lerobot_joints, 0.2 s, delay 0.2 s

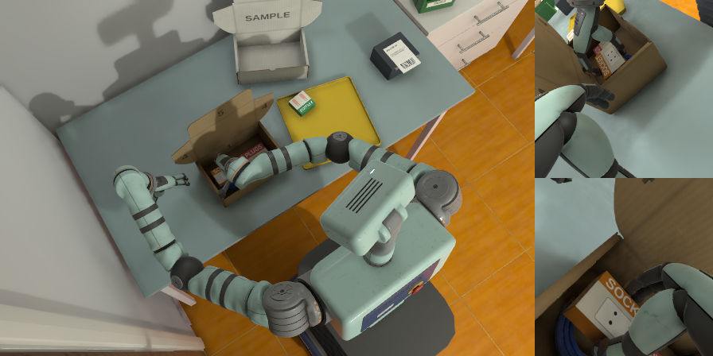R joints 83 4 -63 68 61 -102 108, 558 131 841, 0 -1 -100, 100 0 0, 49, tips 13 8 104, 18 69 105, 3 69 105. L joints 59 42 -5 66 125 -142 -13, 573 321 897, -7 17 -98, -7 98 18, 81, tips 13 27 93, 18 -106 94, 4 -105 95. Torso joints 194. Base. Camera 23 306 2256, 29 -18 -94, -58 -82 -2
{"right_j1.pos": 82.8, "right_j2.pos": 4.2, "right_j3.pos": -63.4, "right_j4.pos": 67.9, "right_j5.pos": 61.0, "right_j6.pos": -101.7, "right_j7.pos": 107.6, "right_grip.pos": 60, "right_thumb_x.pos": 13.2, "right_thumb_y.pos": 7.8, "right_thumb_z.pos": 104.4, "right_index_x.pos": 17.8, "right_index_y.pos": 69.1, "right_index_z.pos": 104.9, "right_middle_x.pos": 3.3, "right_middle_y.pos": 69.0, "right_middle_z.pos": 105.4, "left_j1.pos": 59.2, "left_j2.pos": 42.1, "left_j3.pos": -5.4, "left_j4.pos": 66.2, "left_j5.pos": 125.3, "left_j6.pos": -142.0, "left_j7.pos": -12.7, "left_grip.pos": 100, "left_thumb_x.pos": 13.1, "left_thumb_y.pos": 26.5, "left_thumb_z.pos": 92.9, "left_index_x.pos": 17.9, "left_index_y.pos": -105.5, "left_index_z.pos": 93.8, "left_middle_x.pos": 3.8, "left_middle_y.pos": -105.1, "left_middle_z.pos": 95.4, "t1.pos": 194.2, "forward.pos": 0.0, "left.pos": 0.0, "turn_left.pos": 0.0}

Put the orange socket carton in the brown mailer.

{"right_j1.pos": 80.5, "right_j2.pos": 3.4, "right_j3.pos": -65.3, "right_j4.pos": 65.8, "right_j5.pos": 57.3, "right_j6.pos": -97.2, "right_j7.pos": 106.5, "right_grip.pos": 43, "right_thumb_x.pos": 13.2, "right_thumb_y.pos": 8.8, "right_thumb_z.pos": 104.4, "right_index_x.pos": 17.8, "right_index_y.pos": 69.1, "right_index_z.pos": 105.9, "right_middle_x.pos": 3.3, "right_middle_y.pos": 68.0, "right_middle_z.pos": 105.4, "left_j1.pos": 59.2, "left_j2.pos": 42.0, "left_j3.pos": -5.4, "left_j4.pos": 66.0, "left_j5.pos": 125.2, "left_j6.pos": -142.0, "left_j7.pos": -12.8, "left_grip.pos": 100, "left_thumb_x.pos": 13.0, "left_thumb_y.pos": 26.4, "left_thumb_z.pos": 92.9, "left_index_x.pos": 18.1, "left_index_y.pos": -104.9, "left_index_z.pos": 93.8, "left_middle_x.pos": 3.7, "left_middle_y.pos": -105.3, "left_middle_z.pos": 95.3, "t1.pos": 194.3, "forward.pos": 0.1, "left.pos": -0.2, "turn_left.pos": 0.0}
